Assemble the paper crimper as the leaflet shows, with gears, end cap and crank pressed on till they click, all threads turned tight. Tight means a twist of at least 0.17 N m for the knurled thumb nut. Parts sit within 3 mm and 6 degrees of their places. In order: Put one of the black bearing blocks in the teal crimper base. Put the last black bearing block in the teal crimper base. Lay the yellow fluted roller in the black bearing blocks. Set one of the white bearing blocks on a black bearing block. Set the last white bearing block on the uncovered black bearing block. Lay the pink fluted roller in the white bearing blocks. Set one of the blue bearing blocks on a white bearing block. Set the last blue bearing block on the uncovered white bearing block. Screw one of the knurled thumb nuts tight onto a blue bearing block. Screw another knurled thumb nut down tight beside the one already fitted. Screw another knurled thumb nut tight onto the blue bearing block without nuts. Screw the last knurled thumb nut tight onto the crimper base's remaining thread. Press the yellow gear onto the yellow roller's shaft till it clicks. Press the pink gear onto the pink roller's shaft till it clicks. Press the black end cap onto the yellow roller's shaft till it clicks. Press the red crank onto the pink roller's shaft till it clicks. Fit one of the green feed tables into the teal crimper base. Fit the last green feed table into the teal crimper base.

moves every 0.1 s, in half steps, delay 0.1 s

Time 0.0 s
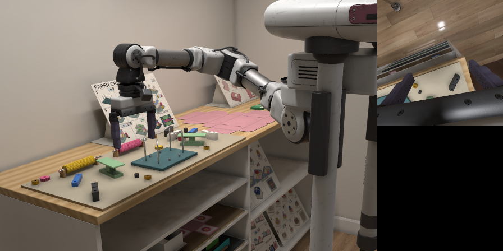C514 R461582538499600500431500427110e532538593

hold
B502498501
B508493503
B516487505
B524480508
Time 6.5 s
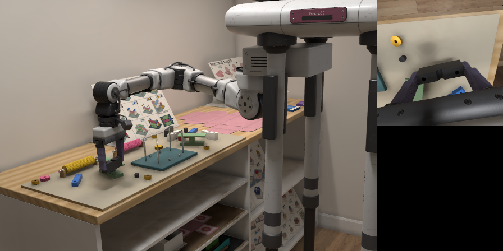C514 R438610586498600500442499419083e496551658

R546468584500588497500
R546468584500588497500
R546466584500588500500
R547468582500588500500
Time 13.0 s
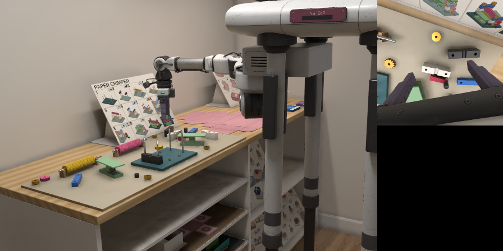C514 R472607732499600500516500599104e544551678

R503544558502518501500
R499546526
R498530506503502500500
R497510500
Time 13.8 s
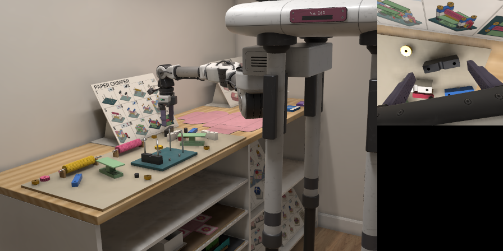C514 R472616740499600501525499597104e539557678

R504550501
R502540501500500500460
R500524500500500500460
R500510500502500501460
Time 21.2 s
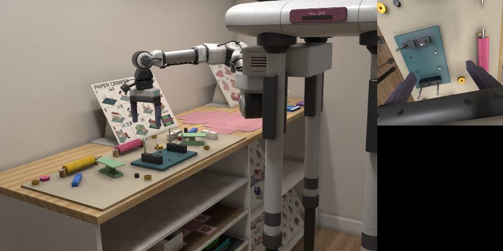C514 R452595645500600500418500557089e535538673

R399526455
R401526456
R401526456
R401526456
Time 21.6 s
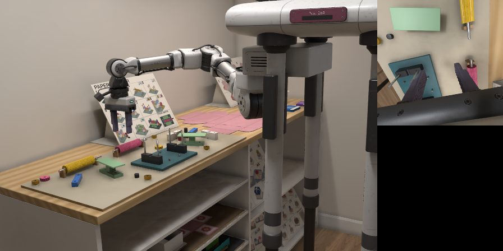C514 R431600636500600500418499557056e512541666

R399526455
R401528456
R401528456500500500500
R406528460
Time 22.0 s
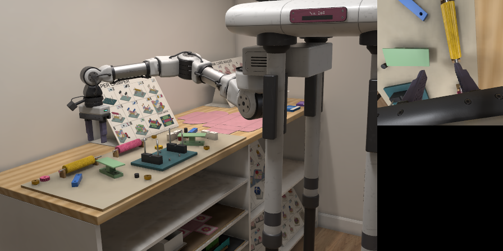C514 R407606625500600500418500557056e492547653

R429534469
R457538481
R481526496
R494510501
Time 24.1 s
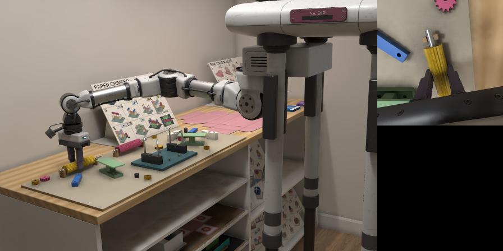C514 R396626621499600500418499557028e482558646

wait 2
R500476500
R506454502
R535442510
R566444518
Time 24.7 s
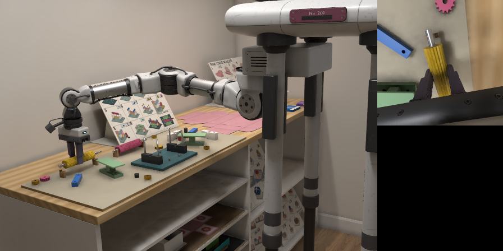C514 R399618621499600500418499557028e485554648

R587452525
R596460527
R601466528
R602468529
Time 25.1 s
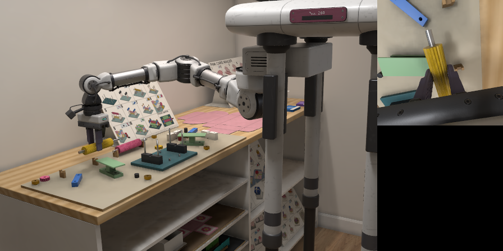C514 R418609627498600500418498557028e502546662

R602468529
R602468529
R602466529
R602466529
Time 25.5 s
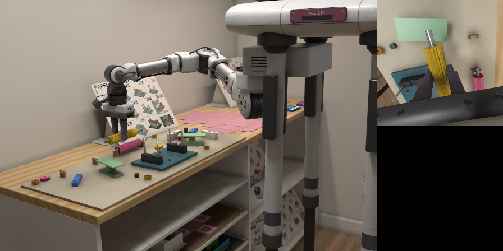C514 R440603633498600500418498557028e522540670

R601468528
R601470528
R601482528
R596500527
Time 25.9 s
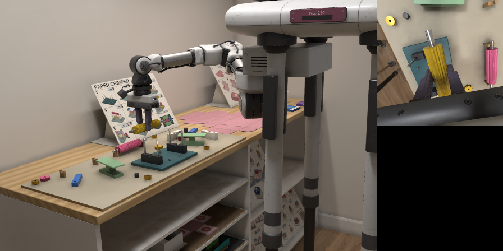C514 R464597639499600500418499557028e545536674

R568542519
R535578510
R510584503
R503564500
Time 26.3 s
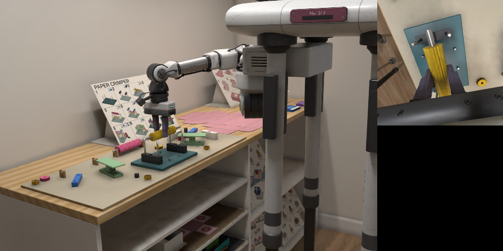C514 R471610641499600500418499557028e554542677

R501532498
hold
hold
R500500500
R502502501
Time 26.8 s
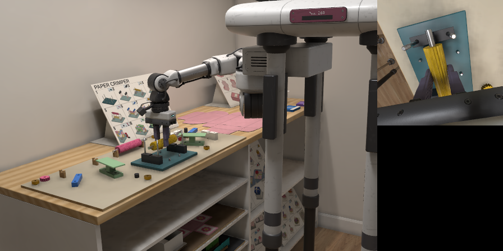C514 R471615641499600500418499557028e553544677

R500506500
R500508500
R500508500
R500508500
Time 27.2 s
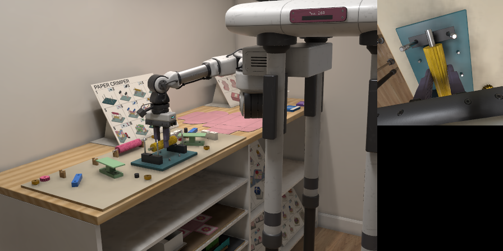C514 R471616641499600500418499557028e553545677

R500508500
R500508500
R500508500
R500510500
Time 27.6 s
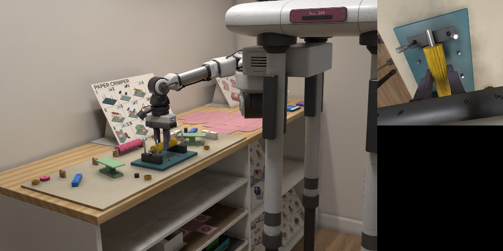C514 R471618641499600500418499557028e553546677

R500510500
R500508500
R500508500
R501508498
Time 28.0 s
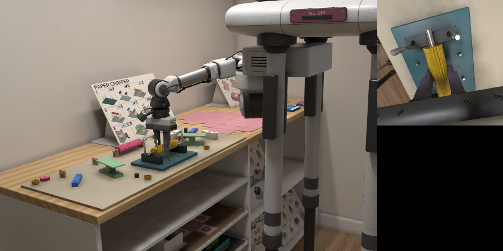C514 R471621641499600500418499557028e553547678

R501508498
hold
R500502500
hold
hold
R500502500500500500516
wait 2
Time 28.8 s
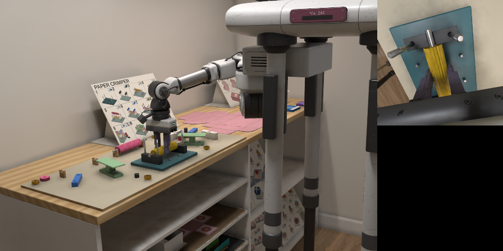C514 R471622641499600500418499557028e552548678

hold
hold
hold
R499482502
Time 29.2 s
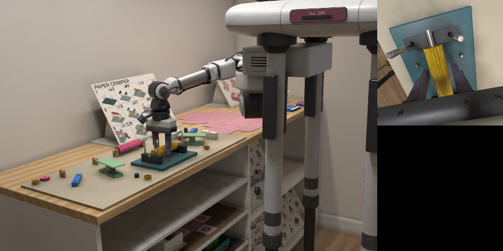C514 R471622641499600500418499557044e552548678

R500454503
R514442522500502500540
R533454553500506500540
R550474582500508500540
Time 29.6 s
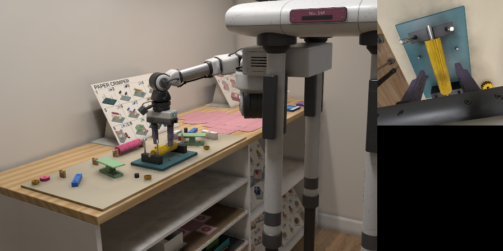C514 R475612646499600500419499559072e559543677

R557490592500506500531
R559500593500506500500
R558502595500508500500
R558502595500508500500
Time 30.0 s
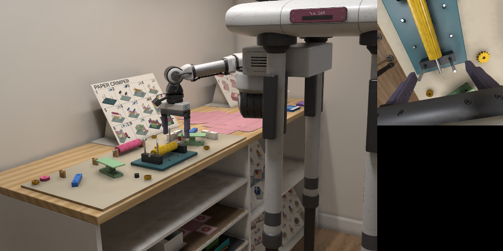C514 R487611667499600500422499563103e577545674

R559502596500508500500
R559502596501506498500
R559500593501506498500
R559500593500508500500
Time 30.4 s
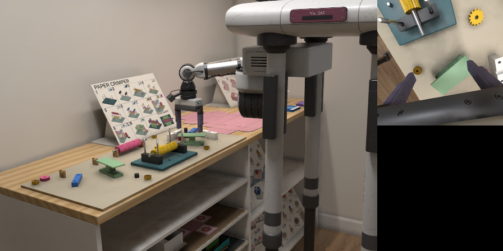C514 R500611687499600500426499567103e589547670

R558500595502508501500
R558502595503508500500
R558502595501508498500
R551510580501506498500
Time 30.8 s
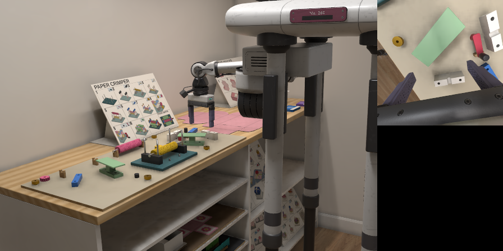C514 R513611707499600500430499571103e594550668

R537522556500504500500
R518524530
R506514512
hold
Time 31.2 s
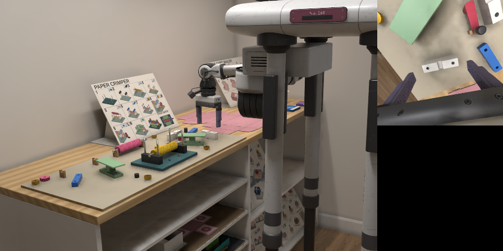C514 R518615715499600500431499572103e595552668

hold
hold
hold
R500524500501500498500
R501546498
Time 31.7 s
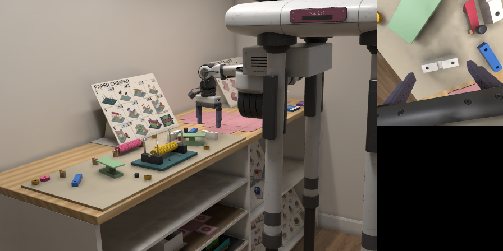C514 R518618715500600501431499572103e595553668

R501554498
R500546500500500500460
R500528500500500500460
R500512500500500500460
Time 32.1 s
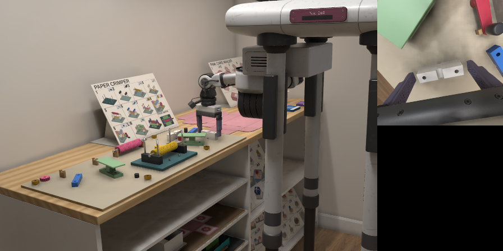C514 R518626715500600500431500572103e595557669

hold
R500500500500500500460
R500500500500500500490
R500500500500500500490
R500500500500500500490
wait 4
R500472497
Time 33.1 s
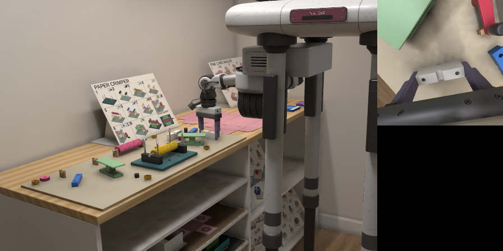C514 R518627715500600501431500572083e595558669

R494446491
R482430470500498500500
R470432449500494500500
R458446431500492500500e494474498
